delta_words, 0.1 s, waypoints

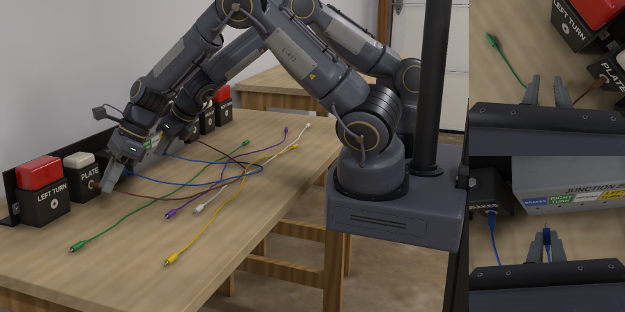R -206 460 1391, -51 83 25, 44 0 90, 12. L -295 454 1134, -46 86 -22, -39 2 92, 23. Base. Camera 530, -1 33 95, 100 2 0

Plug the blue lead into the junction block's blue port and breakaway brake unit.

R left 10 down 12 near 10 close 12 L left 10 near 60 tipnear 1 ccw 18 tipleft 2 B500500500
